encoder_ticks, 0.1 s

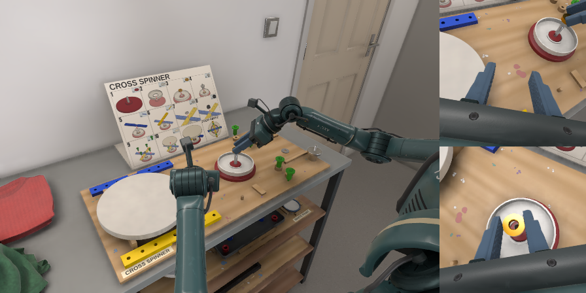R joints 60 15 -49 81 -130 68 5, 629 -2 104, 51 48 -71, 67 -74 -1, 29. L joints 36 49 -27 108 -113 60 -6, 559 206 123, 62 -52 -58, -64 -77 0, 47. Torso joints 336. Base. Camera 92 531 588, 64 -54 -54, -63 -78 3
2729,2223,1487,2965,569,2821,2106,29,2461,2603,1742,3275,767,2728,1980,47,336,0,0,2048

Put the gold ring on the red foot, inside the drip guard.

2720,2224,1485,2962,567,2811,2102,25,2461,2602,1742,3274,767,2728,1980,47,336,0,0,2048
